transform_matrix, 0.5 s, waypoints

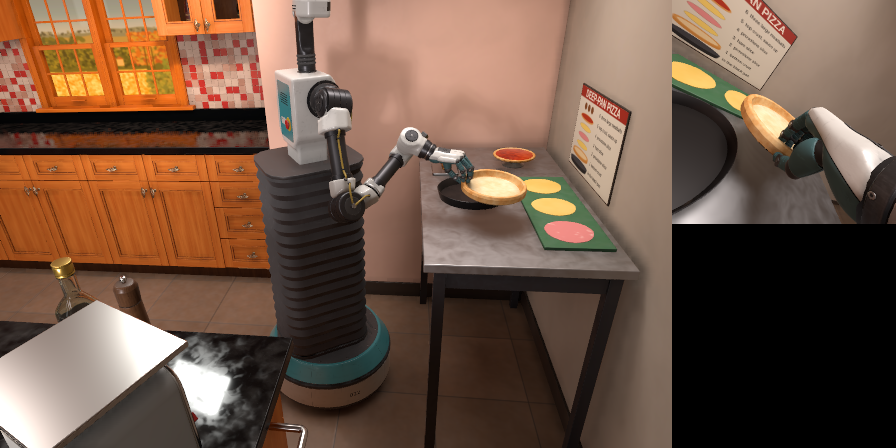R 376 -402 135, 34 -30 -89, 63 -62 46, 11, tips 16 35 123, 21 60 126, 4 60 126, -13 65 121, -27 56 109. Base. Camera -556 -1580 740, 33 83 -46, 92 -39 -5
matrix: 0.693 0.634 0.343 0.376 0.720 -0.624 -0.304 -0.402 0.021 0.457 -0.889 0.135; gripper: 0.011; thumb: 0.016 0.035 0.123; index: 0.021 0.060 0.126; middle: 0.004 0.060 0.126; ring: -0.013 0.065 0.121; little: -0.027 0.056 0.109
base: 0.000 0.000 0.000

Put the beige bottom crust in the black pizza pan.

matrix: 0.376 0.814 0.444 0.411 0.926 -0.340 -0.162 -0.341 0.018 0.472 -0.881 0.136; gripper: 0.000; thumb: 0.015 0.052 0.117; index: 0.020 0.045 0.120; middle: 0.004 0.052 0.122; ring: -0.012 0.064 0.121
